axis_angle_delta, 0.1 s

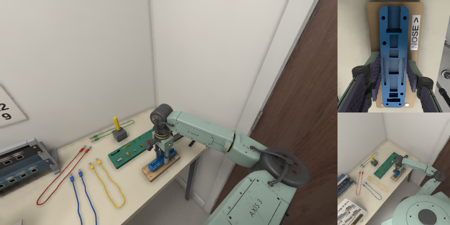R 606 -113 50, 0 1 -100, -92 -40 -1, 37. Base. Camera 240 -27 565, 79 -25 -57, -30 -95 0

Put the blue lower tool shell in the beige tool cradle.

position: -0.2 -0.1 -0.6; rotation: 0.00 -0.01 1.00 0.5; gripper: 0.0
